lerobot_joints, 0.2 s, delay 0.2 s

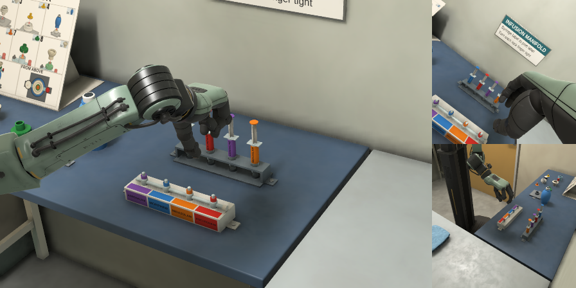R joints 69 0 114 41 -81 -48, 389 -361 197, 25 -4 -97, 93 -25 25, 39, tips 19 27 149, 31 85 150, 8 85 150, -13 49 80. Torso joints 779. Base. Camera -734 -680 903, 82 21 -52, 22 -97 -5
{"j1.pos": 68.8, "j2.pos": -0.1, "j3.pos": 113.5, "j4.pos": 40.9, "j5.pos": -80.7, "j6.pos": -47.8, "grip.pos": 34, "thumb_x.pos": 19.4, "thumb_y.pos": 27.2, "thumb_z.pos": 148.8, "index_x.pos": 30.8, "index_y.pos": 85.1, "index_z.pos": 150.1, "middle_x.pos": 8.0, "middle_y.pos": 85.0, "middle_z.pos": 149.9, "ring_x.pos": -13.1, "ring_y.pos": 48.7, "ring_z.pos": 79.9, "t1.pos": 779.1, "forward.pos": 0.0, "left.pos": 0.0, "turn_left.pos": 0.0}

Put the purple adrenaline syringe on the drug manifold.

{"j1.pos": 58.4, "j2.pos": 14.4, "j3.pos": 97.0, "j4.pos": 38.3, "j5.pos": -86.3, "j6.pos": -47.2, "grip.pos": 33, "thumb_x.pos": 19.5, "thumb_y.pos": 27.3, "thumb_z.pos": 148.8, "index_x.pos": 30.8, "index_y.pos": 84.9, "index_z.pos": 149.6, "middle_x.pos": 8.1, "middle_y.pos": 84.8, "middle_z.pos": 149.9, "ring_x.pos": -13.1, "ring_y.pos": 48.7, "ring_z.pos": 79.8, "t1.pos": 779.1, "forward.pos": 0.1, "left.pos": 0.0, "turn_left.pos": 0.0}
